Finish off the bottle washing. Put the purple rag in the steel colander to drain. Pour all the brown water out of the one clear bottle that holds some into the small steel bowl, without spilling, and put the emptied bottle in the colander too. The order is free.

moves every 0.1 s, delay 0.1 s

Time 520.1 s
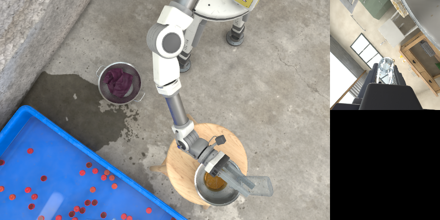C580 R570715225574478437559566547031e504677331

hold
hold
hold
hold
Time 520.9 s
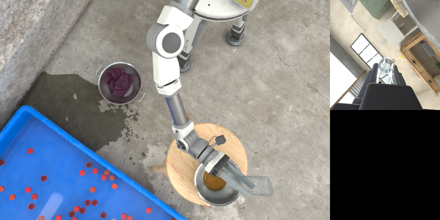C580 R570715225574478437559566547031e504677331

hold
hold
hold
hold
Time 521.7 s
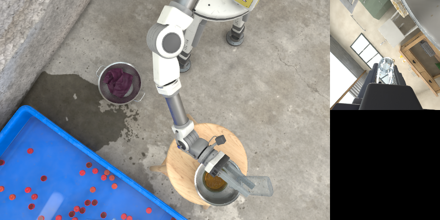C580 R570715225574478437559566547031e504677331

R499501500498502504500
R498501501497504509500
R496501501495507516500
R495502502493509522500
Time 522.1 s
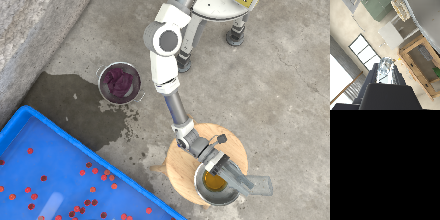C580 R569716225573484434553574541031e500674332

R495502502492509527500
R494503503493508529500
R493503503493508531500
R492503504494507531500
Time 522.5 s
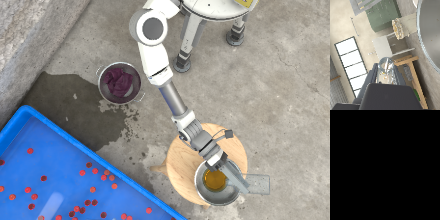C580 R566717226566505425522594526031e490666337

R492503505495505528500
R491503507496503525500e487490510
R491503509497502523500e497464496
R485504513498503525500
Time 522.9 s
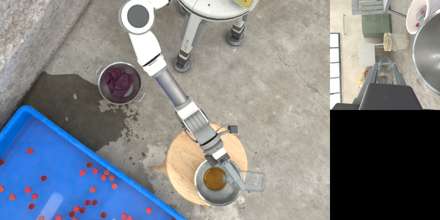C580 R563718229556523421488597520031e485660340

R477506517498505527500
R465508525499508528500
R454510534500510528500
R445510542502511528500
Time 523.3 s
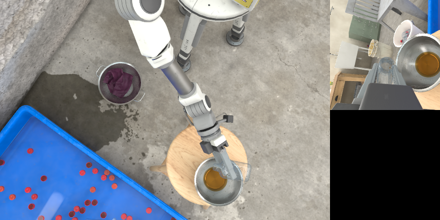C580 R550721240536540416454586521031e492630336

R442511546504511528500
R443511546507510527500
R445512546508508525500
R446514546510507522500
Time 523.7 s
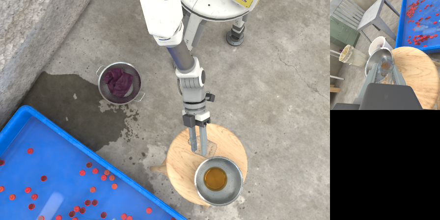C580 R526725259506555417428561535031e501611338

R447518547511508519500
R448524547512508516500
R448530547513507514500
R452536544512507510500
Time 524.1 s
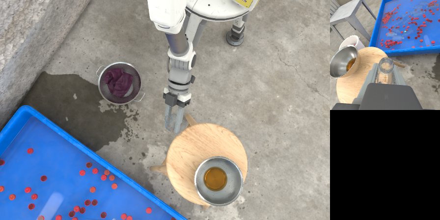C580 R503734279483567427421535550031e504608338

R455540543511508507500
R456543541510508506500
R459544538509508504500
R461545537508508502500
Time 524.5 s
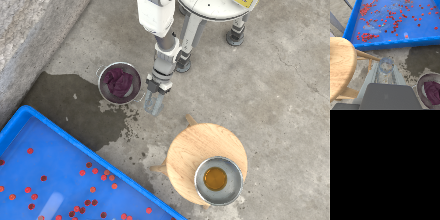C580 R485752296470574440425520563031e498619336

R461547538508508501500
R461548538508508501500
R460549538508508501500
R460548539508507500500
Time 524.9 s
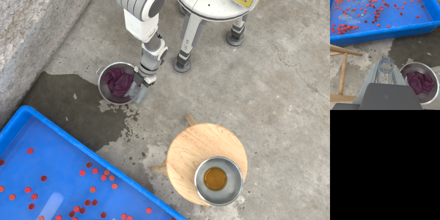C580 R468772312462580453432511573031e489636337

R461547538508507499500
R463547537508507499500
R465546536507507499500
R469547532507506498500
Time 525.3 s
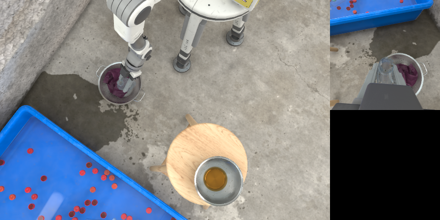C580 R452792327460585466440504580031e481653343

R476547526506505497500
R484547519505504496500
R490546514504502496500
R496541508504501496500
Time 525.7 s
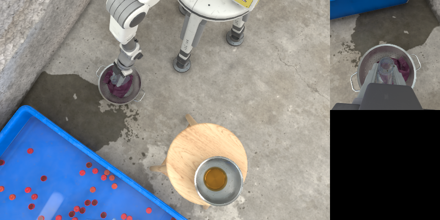C580 R445809335462589474444501583031e479666348

R501539505503500496500
R502536503503500496500
R503535502503500496500
R503530501502500497500
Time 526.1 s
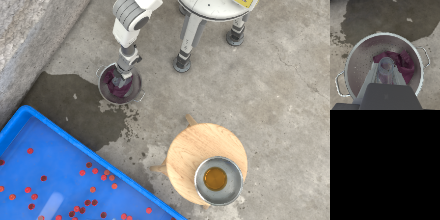C580 R445827337468592479445500583031e481684354

R502525501501500498500
R501515501501500499500
hold
hold
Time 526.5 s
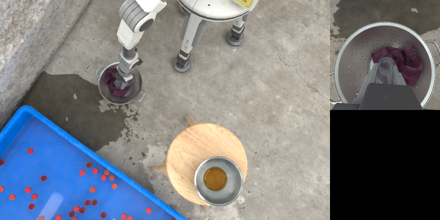C580 R446834338470593480445500583031e483692357

R500500500
hold
R500500500500500499510
R500500500500500499506
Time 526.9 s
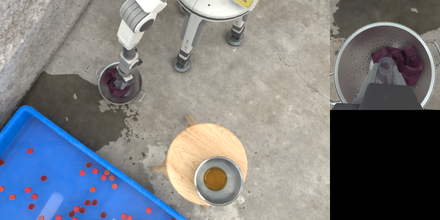C580 R446834338470593480445500583035e483692357

hold
hold
R500497500500500501500
R500491500499500502500
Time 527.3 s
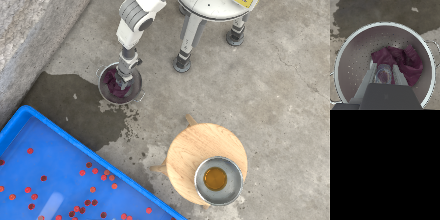C580 R446834338470593480445500583037e482691357

R499482499498500502500
R498473499498500503500
R498464498497500504540
R498458498497500505540
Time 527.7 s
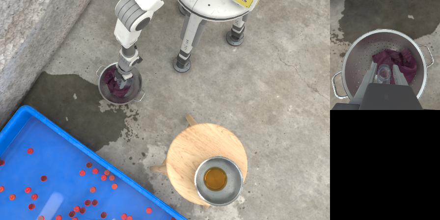C580 R445823337466591477445500583045e480681353

R497454498497500505533e497459484
R497454498497500505500
R498455499497500505500
R498461499497500504500
